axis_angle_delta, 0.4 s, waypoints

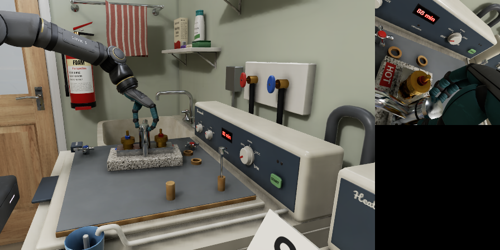R 538 164 132, -6 5 -100, 78 -63 -8, 33, tips 12 16 105, 20 61 105, 4 62 105. Base. Camera 414 -615 335, 31 92 -25, 95 -32 0

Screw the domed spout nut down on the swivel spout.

position: -0.1 0.0 0.0; rotation: 0.00 0.00 1.00 57.4; gripper: 3.4; thumb: 0.0 0.0 0.0; index: 0.0 0.0 0.0; middle: 0.1 0.1 0.0
base: 0.0 0.0 0.0
